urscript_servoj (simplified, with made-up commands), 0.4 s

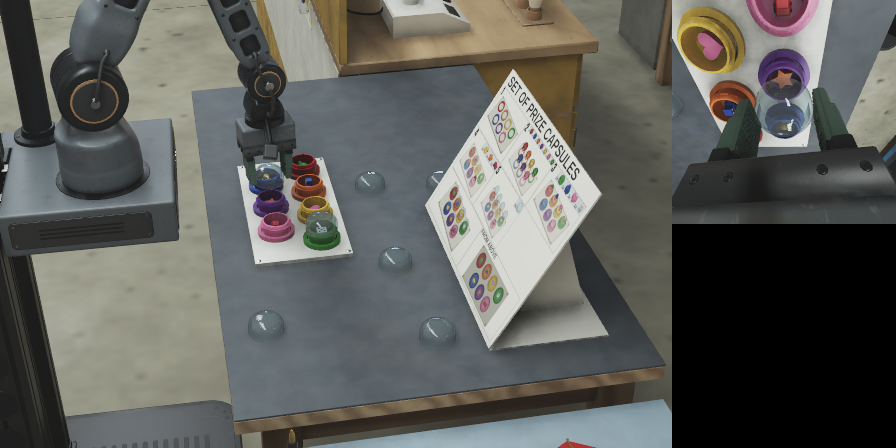R joints -11 22 140 -1 18 91, 345 56 80, 1 0 -100, -98 -19 -1, 54. Torso joints 583. Base. Camera 245 -1666 1084, 11 83 -55, 99 -14 -2
servoj([-0.1969, 0.3795, 2.4427, -0.0136, 0.3143, 1.5881])
rq_move(109)
set_torso([0.583])
set_base([0.000, 0.000, 0.0000])

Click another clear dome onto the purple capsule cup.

servoj([-0.1960, 0.4520, 2.4345, -0.0027, 0.2475, 1.5771])
rq_move(115)
